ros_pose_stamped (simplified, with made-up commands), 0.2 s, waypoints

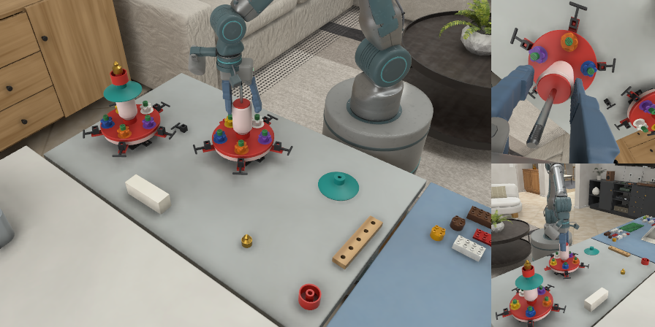R 450 -247 909, 0 -1 -100, 58 -82 1, 65. Base. Camera 1216 465 1640, -56 -49 -67, -64 77 -3
pose: {position: {x: 0.4500, y: -0.2468, z: 0.9092}, orientation: {x: 0.953, y: 0.303, z: 0.000, w: 0.005}}
gripper: {position: 0.0652}
base: {forward: 0.0000, left: 0.0000, turn_left: 0.000}

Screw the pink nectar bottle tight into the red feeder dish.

pose: {position: {x: 0.4494, y: -0.2478, z: 0.9211}, orientation: {x: 0.956, y: 0.295, z: -0.001, w: 0.005}}
base: {forward: 0.0001, left: 0.0001, turn_left: 0.000}
